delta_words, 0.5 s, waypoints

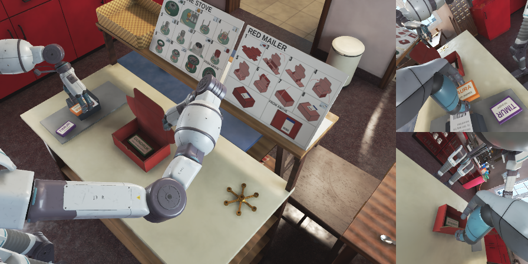R -94 1062 942, -19 91 37, -91 -2 -42, 21, tips 21 29 153, 22 87 155, 9 55 93. L -537 1151 1142, 1 100 -1, -78 1 62, 50, tips 21 -21 153, 30 -91 155, 6 -92 154. Base. Camera 1302, 0 76 65, 100 0 0

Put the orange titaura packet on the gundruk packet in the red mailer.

R down 1 near 1 tipaway 0t500500500i500500500m500500500 L right 184 down 12 near 82 cw 4 close 15t501489498i500508499m500503499 B500500500
